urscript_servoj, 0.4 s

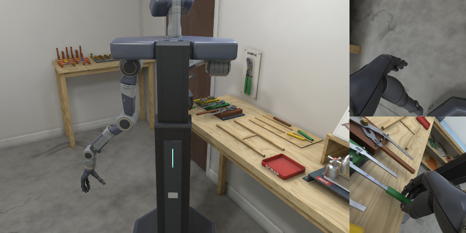R joints 4 91 -121 74 122 -92 -149, 371 -68 894, -1 1 -100, -86 -51 0, 11, tips 15 32 124, 24 59 126, 6 59 125, -10 42 56, -22 42 51. L joints 90 11 -5 32 2 -35 -7, 107 468 495, -9 -47 -88, -15 -87 48, 96, tips 15 12 123, 21 -106 124, 4 -106 125, -13 -107 122, -28 -104 102. Torso joints 614. Base. Camera -1357 -47 1612, 91 3 -41, 3 -100 0
servoj([0.0694, 1.5915, -2.1078, 1.2980, 2.1274, -1.5982, -2.5942]) # right
rq_move(225) # right
set_thumb([0.015, 0.032, 0.124]) # right
set_index([0.024, 0.059, 0.126]) # right
set_middle([0.006, 0.059, 0.125]) # right
set_ring([-0.010, 0.042, 0.056]) # right
set_little([-0.022, 0.042, 0.051]) # right
servoj([1.5723, 0.1985, -0.0877, 0.5584, 0.0396, -0.6097, -0.1179]) # left
rq_move(0) # left
set_thumb([0.015, 0.012, 0.123]) # left
set_index([0.021, -0.106, 0.124]) # left
set_middle([0.004, -0.106, 0.125]) # left
set_ring([-0.013, -0.107, 0.122]) # left
set_little([-0.028, -0.104, 0.102]) # left
set_torso([0.614])
set_base([0.000, 0.000, 0.0000])

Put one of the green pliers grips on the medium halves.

servoj([0.1485, 1.6059, -2.1359, 1.2837, 2.1036, -1.6131, -2.6889]) # right
rq_move(255) # right
set_thumb([0.016, 0.044, 0.121]) # right
set_index([0.022, 0.052, 0.123]) # right
set_middle([0.006, 0.054, 0.123]) # right
set_ring([-0.010, 0.042, 0.057]) # right
set_little([-0.021, 0.041, 0.052]) # right
servoj([1.5718, 0.2008, -0.0878, 0.5527, 0.0401, -0.6062, -0.1178]) # left
set_base([0.000, 0.000, -0.0002])
